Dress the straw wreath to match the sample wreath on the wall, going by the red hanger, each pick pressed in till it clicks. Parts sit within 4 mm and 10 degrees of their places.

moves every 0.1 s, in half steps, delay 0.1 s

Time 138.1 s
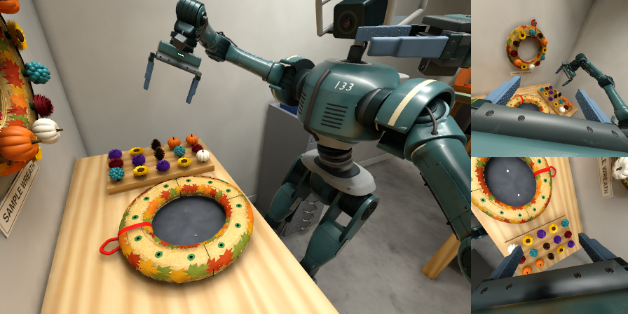C531 R451547399465592482411462475110e483517480 L547502337405507530530489595110e599567290

R439566487463570501500e484574499
R442566492463568501500e490568500
R446564497462566498500e493570500
R450562502462564498500e497570505
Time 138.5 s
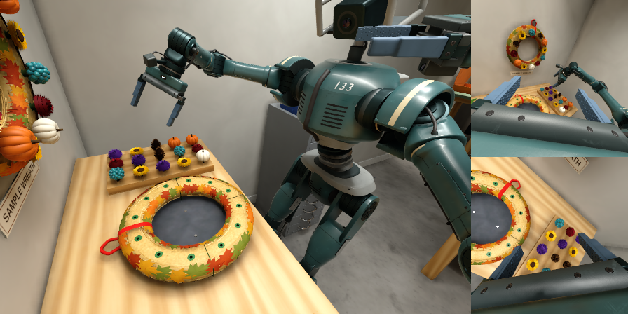C531 R438561397455586477413463532110e480533480 L547502337405507530530489595110e599567290

R454558507464560499500e501562506
R459556510467554502500e504562508
R464550514468550500500e506554509
R470548516471546500500e508548510
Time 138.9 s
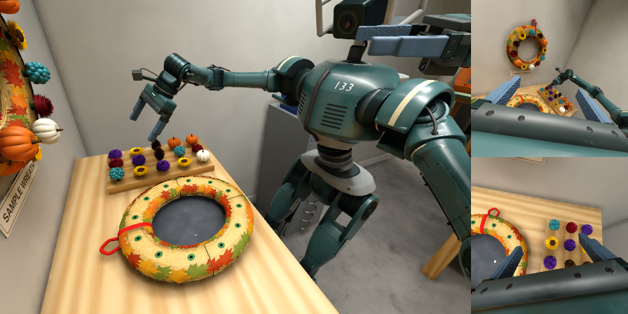C531 R429573398446581477435477572110e479547481 L547502337405507531530489595110e599566290

R473542515474540502500e509546508
R477536516477534501500e509538508
R480532515480530501500e509532508
R484524513484524501500
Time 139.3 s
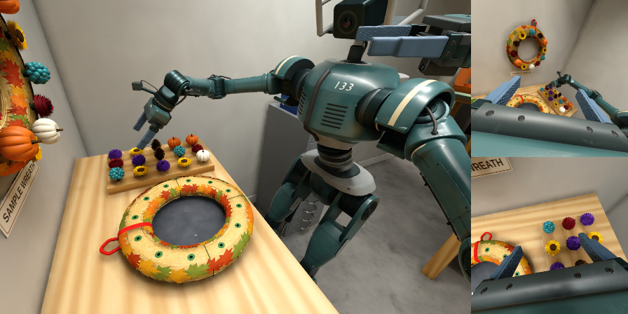C531 R423582402439577479458492591110e481557483 L547502337405507531530489595110e599567290

R489520509487518501500
R493514507492512502500
R497508505494508501500
hold
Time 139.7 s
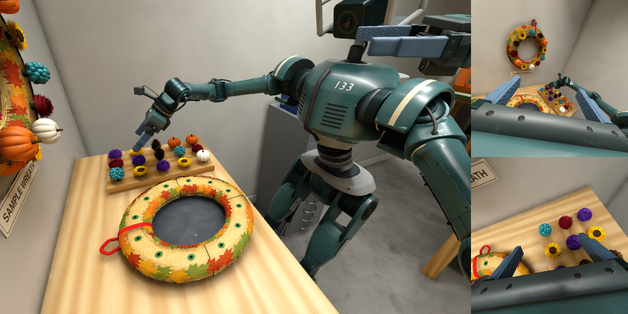C531 R421586404436574480470500595110e483560484 L547502337405507531530489595110e599567290

hold
R500500500
hold
R500504500501500498460
R498528496501500498460
R496554492502498501460
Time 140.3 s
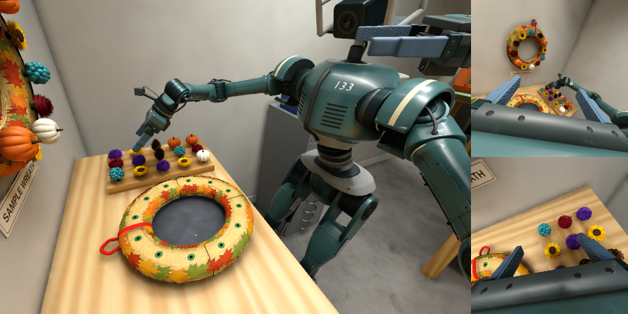C531 R421587404436575480471500596103e483561484 L547502337405507531530489595110e599567290

R494568491502498501467
R493562493
R495544494
R498524496
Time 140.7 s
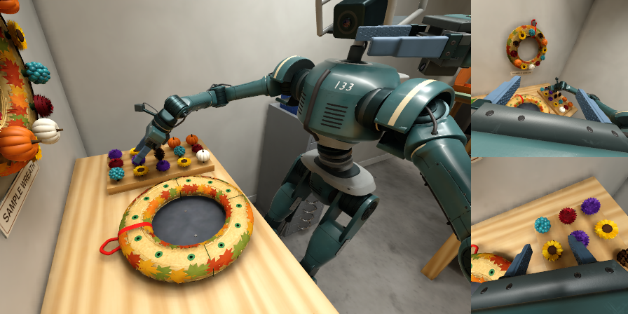C531 R420600402436575480470499595067e484565483 L547502337405507531530489595110e599567290

R500510500
hold
R500500500
hold
R500504500
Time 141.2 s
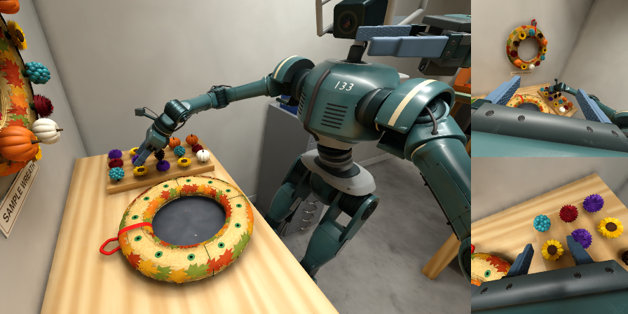C531 R420602402436574480470499595066e484567482 L547502337405507530530489595110e599567290

R500524500
R500548500498502499500
R500560500
R500556500
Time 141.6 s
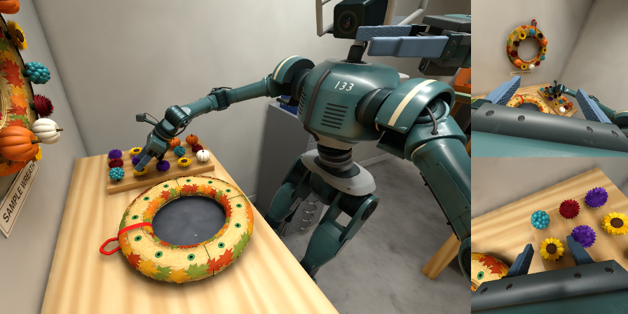C531 R420608402436575480471500596066e485569482 L547502337405507531530489595110e599567290

R500538500
R501520498499500502460
R498508499499500502460
R500506500500500500460
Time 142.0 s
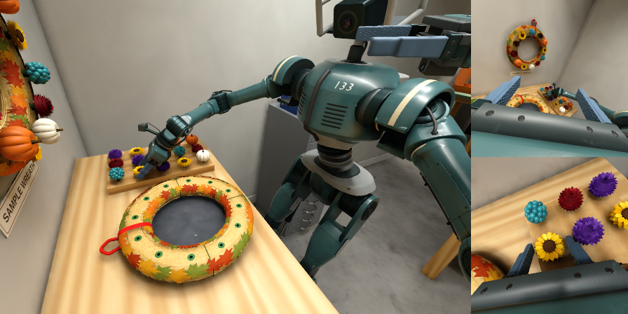C531 R420615402436574480471500596059e486572482 L547502337405507531530489595110e599567290

R500502500500500500460
R500502500500500500490
R500502500500500500490
R500502500501500498490
hold
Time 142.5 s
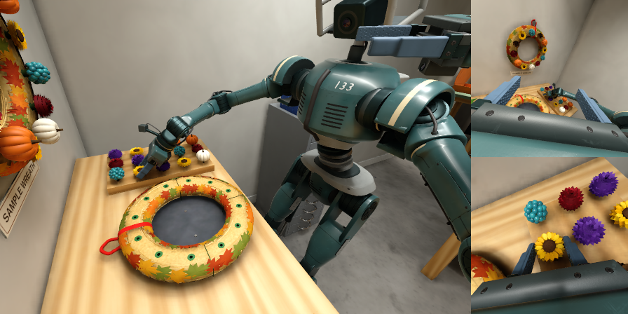C531 R419616402436574480471500596054e486573482 L547502337405507530530489595110e599567290

hold
hold
R502486501
R502466501
R504440498
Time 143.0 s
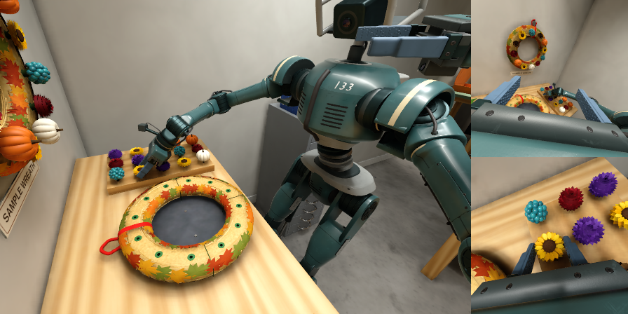C531 R420614402436575480471500596054e486572481 L547502337405507531530489595110e599567290

R512428489
R538436470
R560452452
R575466440
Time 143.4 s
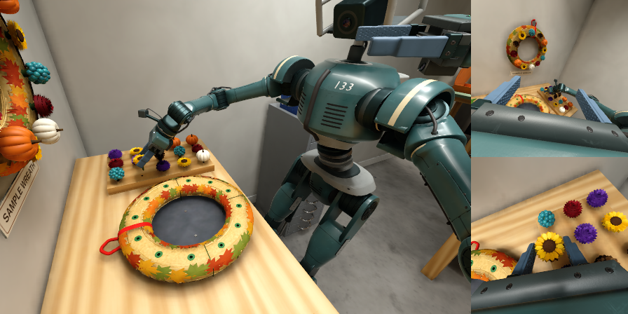C531 R425601398436575480471500596054e484568481 L547502337405507531530489595110e599567290

R577474441
R577482441
R571490447
R557502456
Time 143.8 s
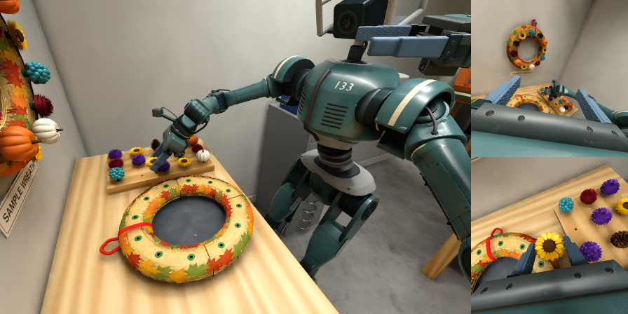C531 R441596385436574480471500596054e483569471 L547502337405507531530489595110e599567290

R542512468
R521516483
R507516493
R500512500
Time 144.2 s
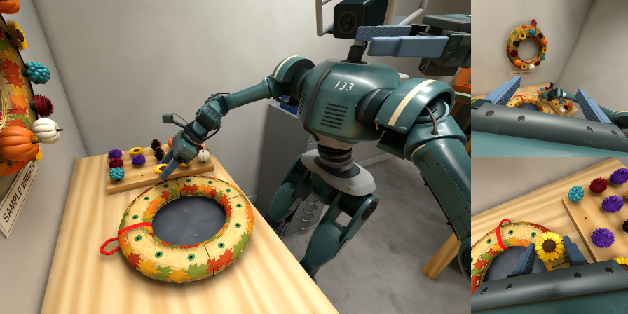C531 R448598379436574480471500596054e483571464 L547502337405507530530489595110e599567290

hold
R500500500
hold
R500500500
R500508500501500503500
R499516502
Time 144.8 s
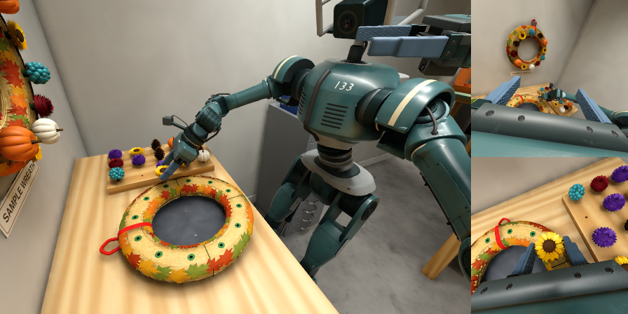C531 R448599379436575480471500596054e484572465 L547502337405507530530489595110e599567290

R500526500
R499532502
R500538500
R500538500
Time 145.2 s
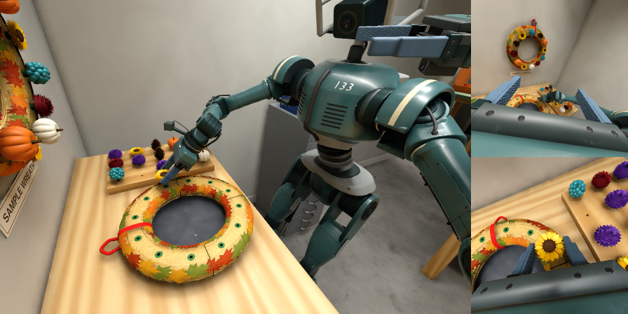C531 R448604379436574480471500596054e485574465 L547502337405507531530489595110e599567290

R500536500
R500530500
R500506500
R499494502
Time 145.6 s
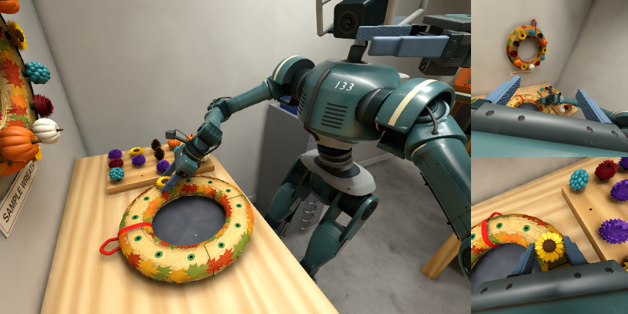C531 R448609379435573480471500596054e486576466 L547502337405507531530489595110e599567290

R500490500501498498500
hold
hold
R500490500502498501512
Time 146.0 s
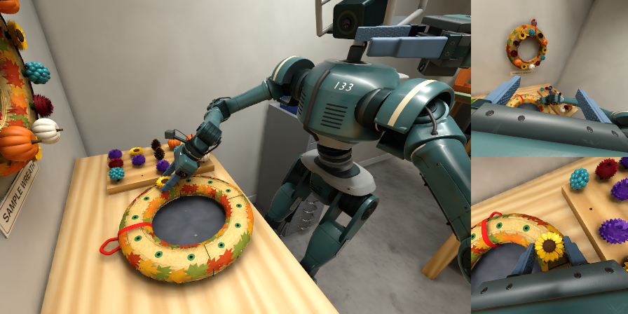C531 R448609379436574480471500596054e486576466 L547502337405507531530489595110e599567290

hold
hold
hold
R500492500
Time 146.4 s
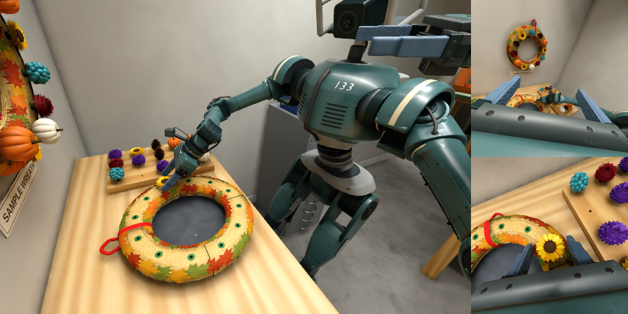C531 R448608379436574480470500595066e486575466 L547502337405507530530489595110e599567290

R502474501
R487462508
R461462522500496500500e487470525
R436468533500492500500
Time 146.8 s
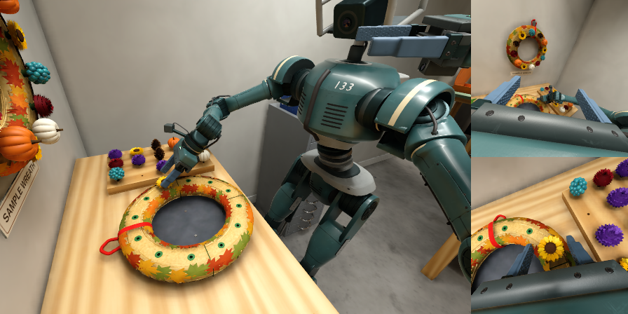C531 R447603380436574480470500595066e485574466 L547502337405507531530489595110e599567290

R421478540500488500500
R417488543500488500500
R416492544500488500500
R416492544500488500500
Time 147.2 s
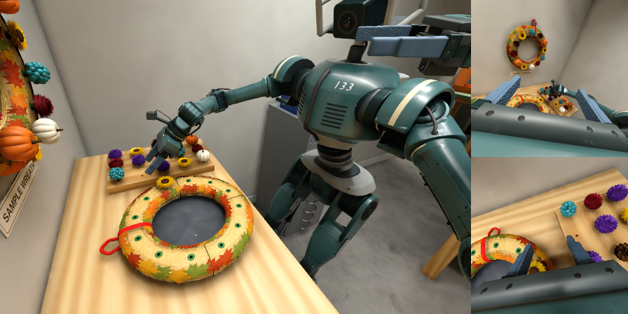C531 R432598388437574476463499593066e483568475 L547502337405507531530489595110e599567290

R413494545500488500500
R413496545500488500500
R413498545500488500500
R417500543500488500500
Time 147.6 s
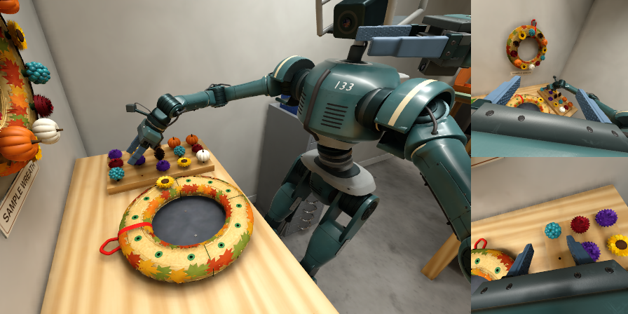C531 R414597398440574470455499589066e483564480 L547502337405507531530489595110e599567290

R421502540500490500500
R432508536500490500500
R450516526499492502500
R469518517499496502500
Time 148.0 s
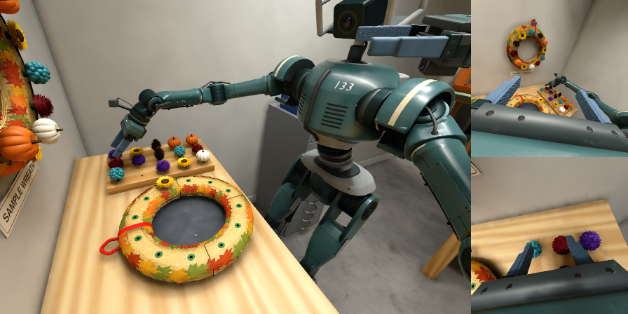C531 R397598407443574466448500586066e482562479 L547502337405507530530489595110e599567290

R485518507
R497512501
R501508498
hold
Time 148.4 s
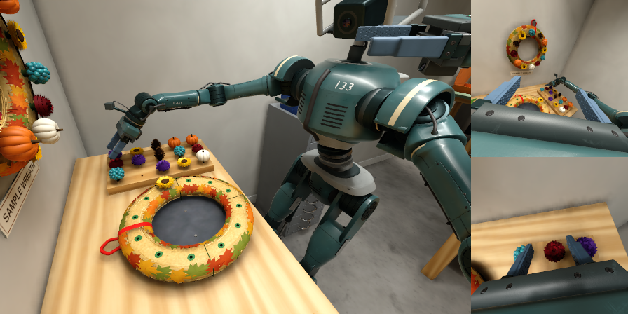C531 R393601409443574464447500585066e482563478 L547502337405507530530489595110e599567290

hold
hold
R500524500
R499548502
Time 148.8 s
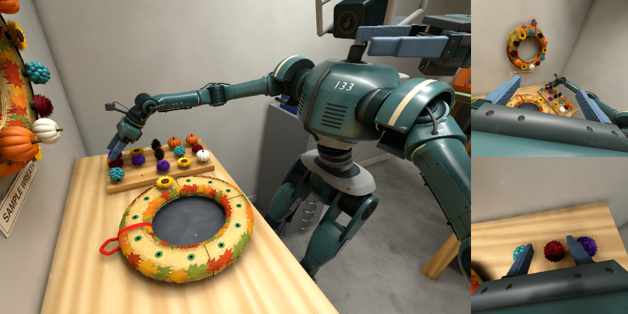C531 R393602409443574464447499585066e482563478 L547502337405507530530489595110e599567290

R499562502
R499554502500498500500
R500538500
R500520500500500500460
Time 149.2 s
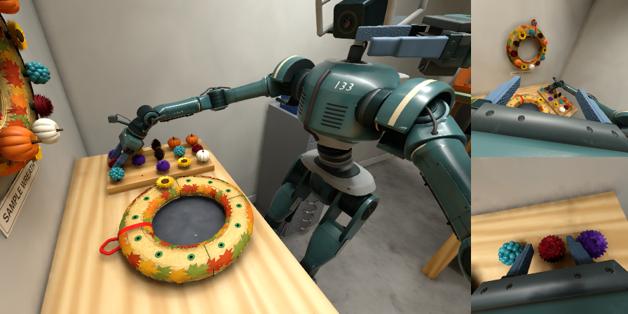C531 R393614409443574464446500584066e483567476 L547502337405507531530489595110e599567290

R500510500500500500460
R500506500500500500460
R500502500500500500460
R500502500500500500490
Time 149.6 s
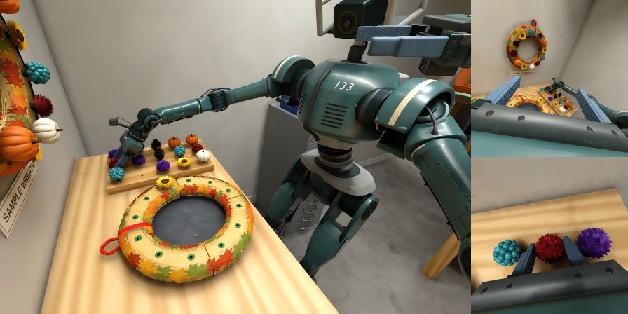C531 R393615409443574464446500584053e483568476 L547502337405507530530489595110e599567290

R500502500500500500490
R500502500500500500490
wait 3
R500484500
R500462500
R504432498
R510418492
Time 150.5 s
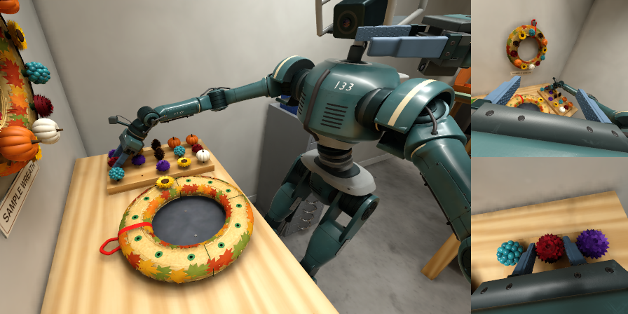C531 R393612409443574464446499584052e483567477 L547502337405507531530489595110e599567290

R533422474
R558440455
R575462440
R581480435
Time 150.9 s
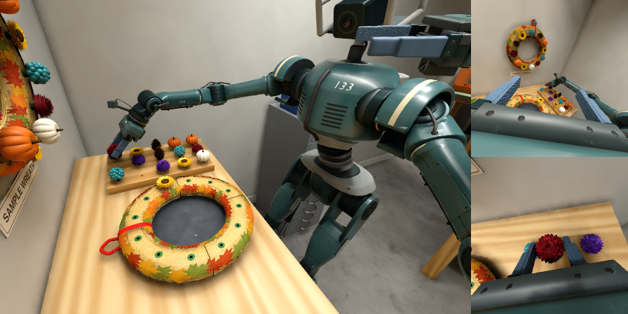C531 R400597404443574464446500584052e482562479 L547502337405507531530489595110e599567290

R587496431
R589500430
R587500431e498506472
R587500431
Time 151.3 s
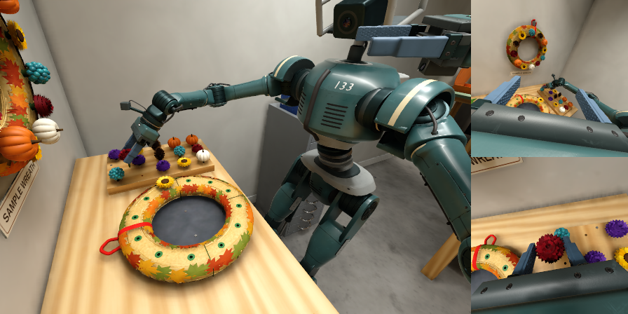C531 R418594389443574464446500584052e482564477 L547502337405507531530489595110e599567290

R587498431
R585500433
R587500431
R585500433
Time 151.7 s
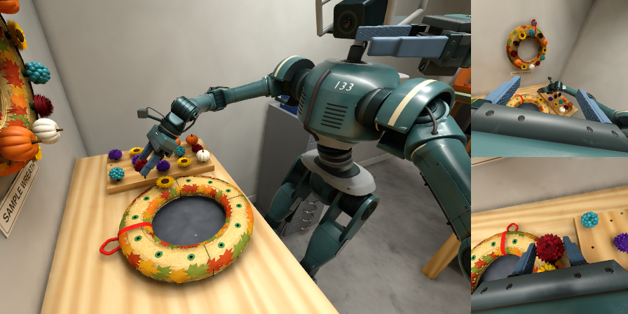C531 R436594375443574464446500584052e482566468 L547502337405507531530489595110e599567290

R587498431
R587498431
R587498431
R588500432
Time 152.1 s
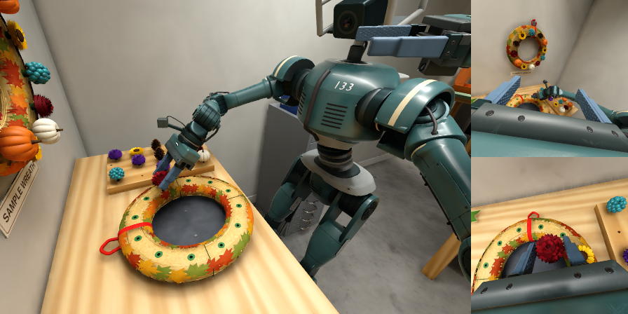C531 R454594360443574464446500584052e483568454 L547502337405507530530489595110e599567290

R588498429e521494420
R587498431e518476420
R587498431e520462419
R585502433e525460422
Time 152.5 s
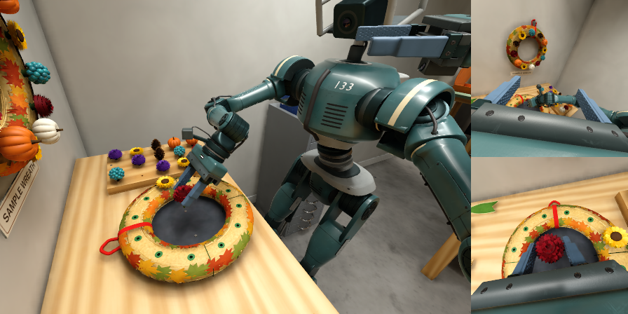C531 R473593345443574464446500584052e487566437 L547502337405507530530489595110e599567290

R584504434e531458424
R577508441e537472428
R562514453e536488445
R544520465e529496462
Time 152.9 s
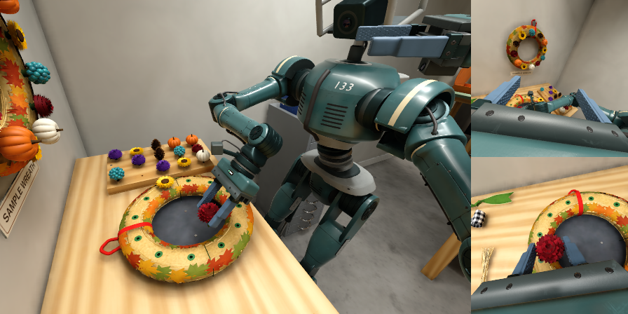C531 R490594331443574464446500584052e493559421 L547502337405507530530489595110e599567290

R522520481e516492477
R509516494e503494495
R500510500e498498503
Re498500503
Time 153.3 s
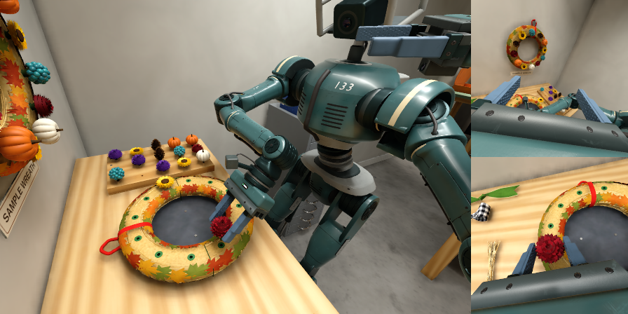C531 R496598326443574464446500584052e497557416 L547502337405507531530489595110e599567290

hold
hold
R500508500
R500518500
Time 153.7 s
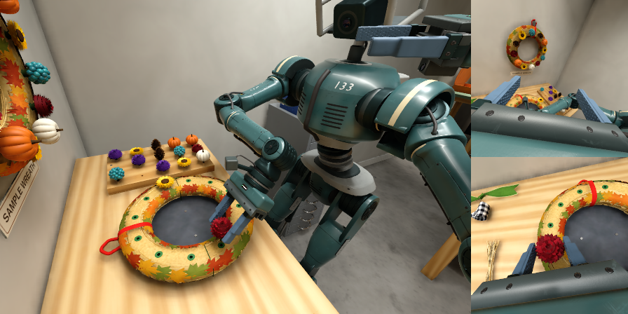C531 R496599326444574463446500584052e497557416 L547502337405507531530489595110e599567290

R500528500
R500532500
R500536500
R500538500
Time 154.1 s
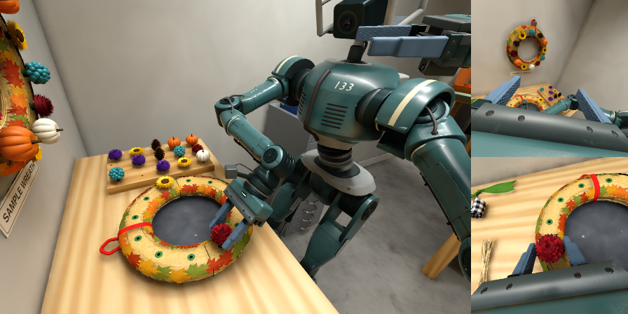C531 R496605326444574463446500584052e497560416 L547502337405507531530489595110e599567290

R500536500
R500530500
R502508501
R502496501
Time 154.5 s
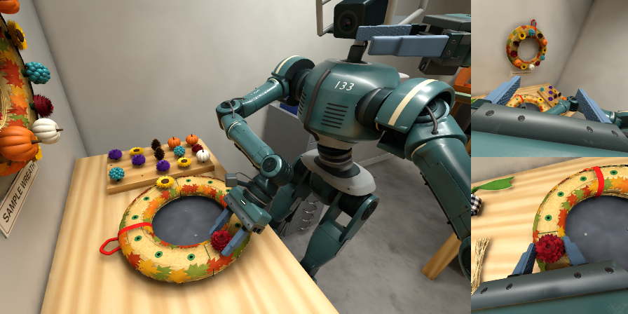C531 R496609326443573463446501584052e498563416 L547502337405507530530489595110e599567290

R502492501
hold
hold
hold
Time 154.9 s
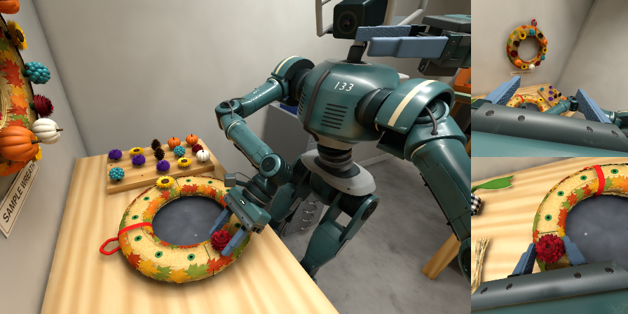C531 R496609326444574463446501584052e498563416 L547502337405507531530489595110e599567290

R502492501502502501512
hold
hold
hold
R499500502
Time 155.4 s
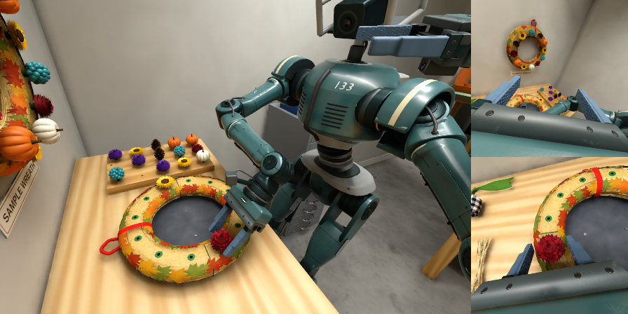C531 R496608326443574464446501584064e498562416 L547502337405507530530489595110e599567290

R499480502
R498460506
R491448528
R481446555501500498500
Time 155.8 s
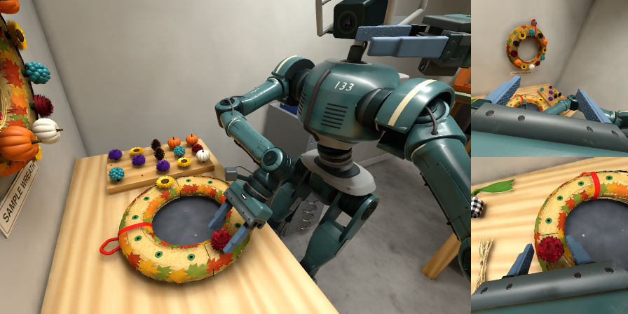C531 R496604327443574464446500584064e497560416 L547502337405507531530489595110e599567290

R473462581
R469480598
R466494605501500498500
R465498607
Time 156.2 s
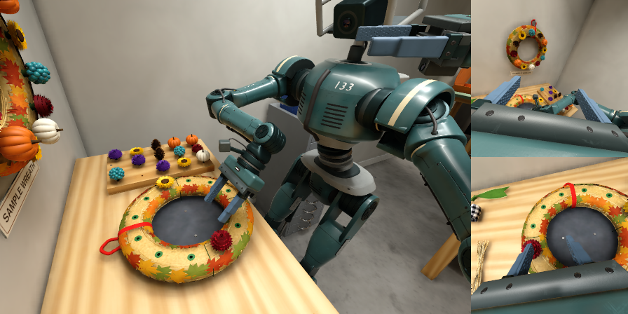C531 R491596342444575464446500584064e488557429 L547502337405507531530489595110e599567290

R465502607
R465502607501500498500e472492607
R465502607
R464502609
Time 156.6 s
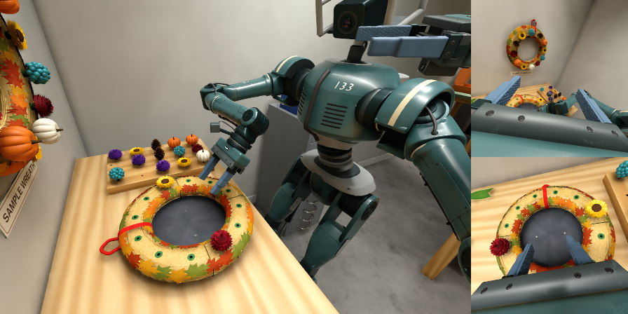C531 R484595365445575464446501584064e480557452 L547502337405507531530489595110e599567290

R467502608501500498500
R467500608504502498500
R466500605
R466500605501500498500e532478626
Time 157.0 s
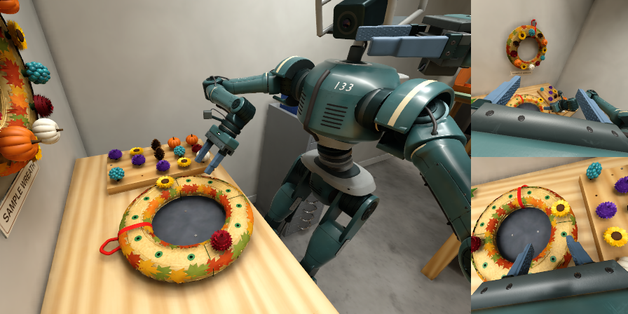C531 R477595388445576465446500584064e480555478 L547502337405507531530489595110e599567290

R466502605501500498500e542472629
R465500607
R465500607501500498500
R465500607501500498500
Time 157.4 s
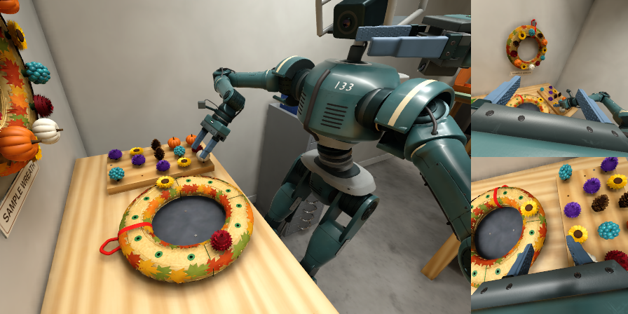C531 R470595410446577465446500584064e489550504 L547502337405507531530489595110e599567290

R465500607501500498500
R465500607
R466502605501502498500
R466502605
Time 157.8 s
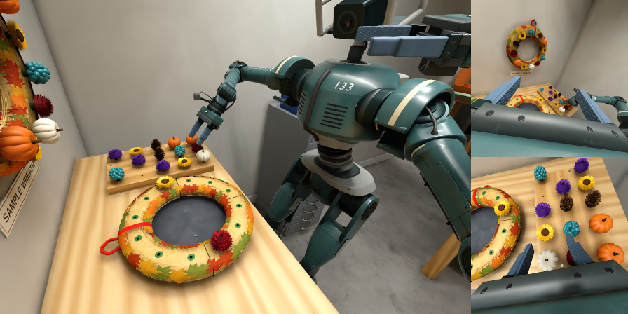C531 R463595433447577465446501584064e508545525 L547502337405507531530489595110e599567290

R468504602501500498500
R470508593
R474516577501500498500
R481522555e530498513
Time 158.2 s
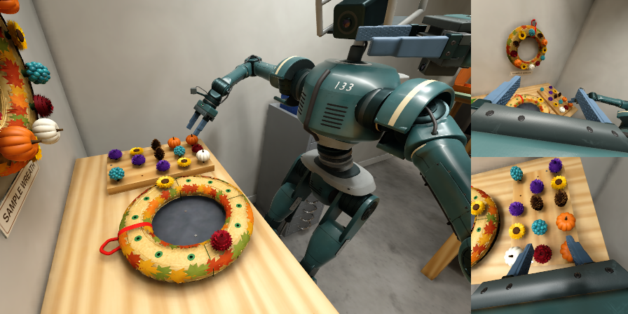C531 R456596454447578466446501584064e525539536 L547502337405507531530489595110e599567290

R490522529e512502504
R496516509
R502510501
hold
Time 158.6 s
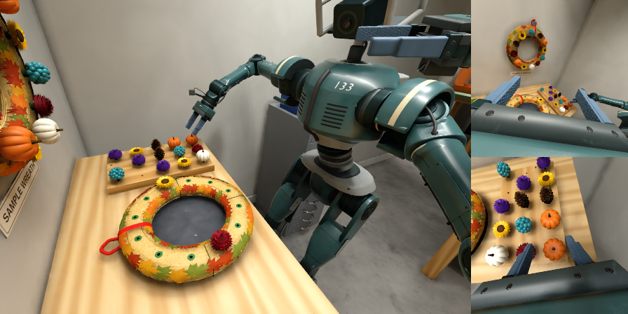C531 R454600462448578466446501584064e529538537 L547502337405507531530489595110e599567290

hold
hold
R498524499
R496548499
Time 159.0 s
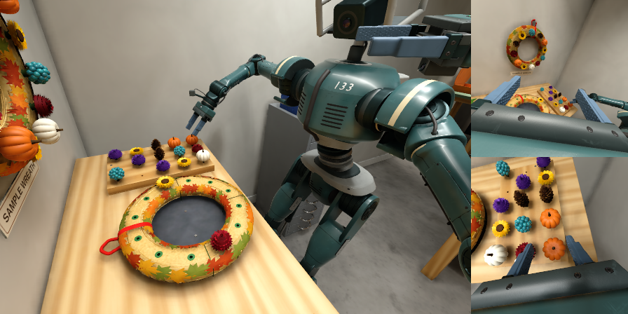C531 R454601462447578466446500584064e529538537 L547502337405507531530489595110e599567290

R497560501
R500554500
R502536501
R500520500502500501460
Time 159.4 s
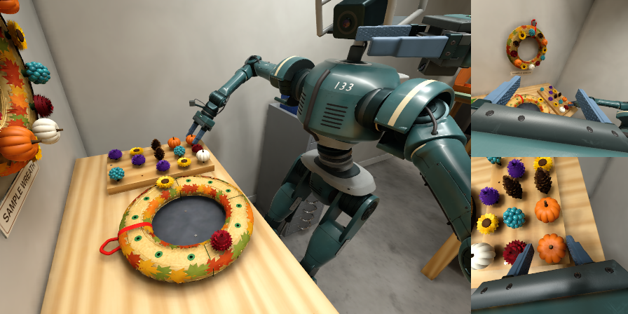C531 R454613462448578466446501584064e525539536 L547502337405507531530489595110e599567290

R500510500502500501460
R500506500500500500460
R500504500501500498490
R500504500501500498490
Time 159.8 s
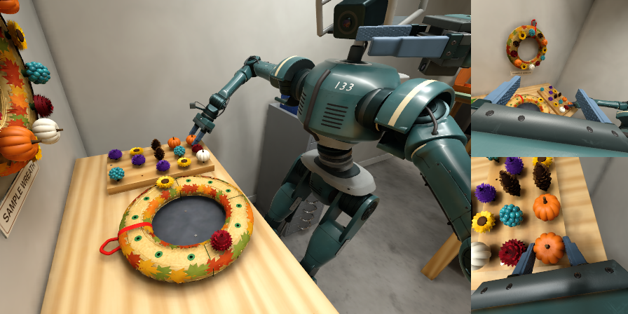C531 R454614462447578466446500584052e524540535 L547502337405507530530489595110e599567290

R502504501500500500490
hold
hold
hold
